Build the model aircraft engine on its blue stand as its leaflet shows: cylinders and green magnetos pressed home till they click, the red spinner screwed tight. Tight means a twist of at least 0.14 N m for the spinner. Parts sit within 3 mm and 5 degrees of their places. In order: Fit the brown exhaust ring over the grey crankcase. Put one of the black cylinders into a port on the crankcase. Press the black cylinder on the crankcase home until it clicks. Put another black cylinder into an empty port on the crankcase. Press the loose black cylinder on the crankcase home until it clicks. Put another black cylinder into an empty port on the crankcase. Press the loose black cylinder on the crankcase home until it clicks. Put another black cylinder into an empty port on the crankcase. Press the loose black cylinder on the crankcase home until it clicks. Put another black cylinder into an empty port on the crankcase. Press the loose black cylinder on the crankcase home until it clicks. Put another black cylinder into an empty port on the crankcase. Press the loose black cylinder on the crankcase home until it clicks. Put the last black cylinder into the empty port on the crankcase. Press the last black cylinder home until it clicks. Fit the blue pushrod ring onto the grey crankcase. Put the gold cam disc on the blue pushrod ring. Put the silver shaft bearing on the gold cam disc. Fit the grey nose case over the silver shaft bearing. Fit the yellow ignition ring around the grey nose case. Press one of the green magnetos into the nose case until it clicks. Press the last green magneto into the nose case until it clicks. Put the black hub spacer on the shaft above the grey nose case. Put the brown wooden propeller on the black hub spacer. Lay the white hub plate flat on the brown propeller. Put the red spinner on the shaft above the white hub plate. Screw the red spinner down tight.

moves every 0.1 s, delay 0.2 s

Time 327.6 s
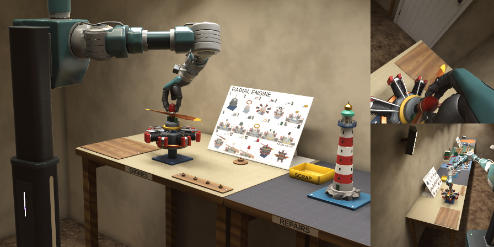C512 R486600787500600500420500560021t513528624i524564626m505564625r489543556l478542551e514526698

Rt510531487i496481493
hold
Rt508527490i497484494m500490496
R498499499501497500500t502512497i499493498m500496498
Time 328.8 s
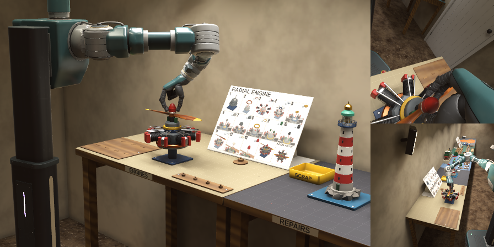C512 R485600787500600500403500523029t513524625i524568626m505568625r489543556l478542551e513527708

R499499499500445500500r501497504l501499506
R499498499500445500500i499500500r501498504
R499499499499446500500l500499504
R499499499499446500500r500500502
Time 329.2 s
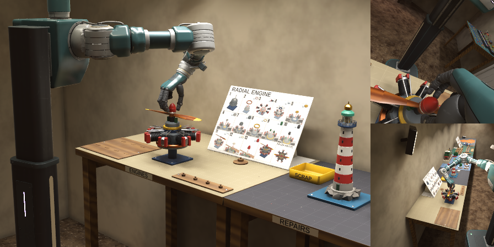C512 R485600787499600501420500440036t514521624i524572625m506572625r490540562l479540557e510528726

R499499499500445499500e489492524
R500499500501445499500r499501501e490484519
R500499499500446500500t501501500e491478514
R499499499499446500500r500501501
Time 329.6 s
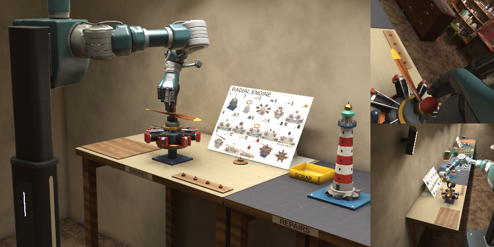C512 R485600787500600500488500401036t514521624i523572625m506572625r490539565l478539560e505526739

R499500499500446500500
R499500499500446500500e501486494
R499499499500446500500
R499499500500446500500e509492479
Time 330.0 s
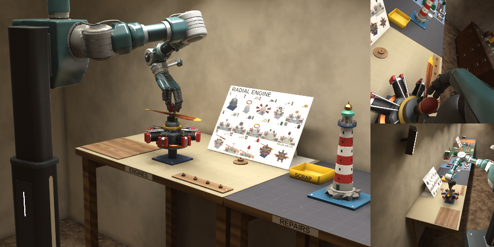C512 R485600787500600500555500417036t515522624i523572625m506572625r490540566l478539560e503519742

R499500500500446501500
R499500500500445501500e514499463
R498500500500445500500e518510451
R498500499500446500500e518517441
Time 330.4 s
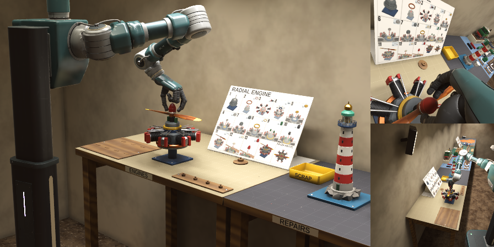C512 R485600787500600500600500493036t515522624i523572625m506572625r490540566l478539560e506514734

R499500499500446501500e513520435
R499500500500446501500e509520431
R499500500501446501500
R500500501501451501500
